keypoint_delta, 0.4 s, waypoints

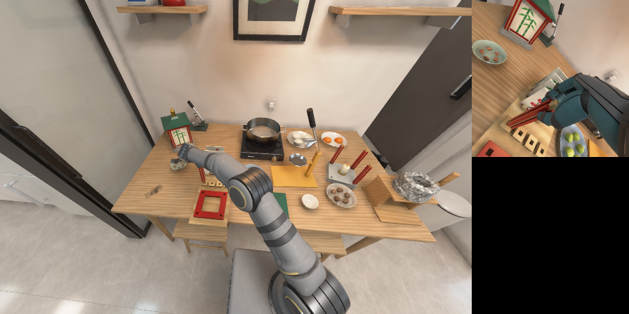R -181 600 530, 0 100 0, 9 0 100, 13, tips 13 26 104, 20 51 106, 5 52 105. Base. Head 6 46. Camera 788, 0 72 70, 100 0 0

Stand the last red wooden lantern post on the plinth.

R534420451502500511499500486t502513496i499492498m499495497 B500499500
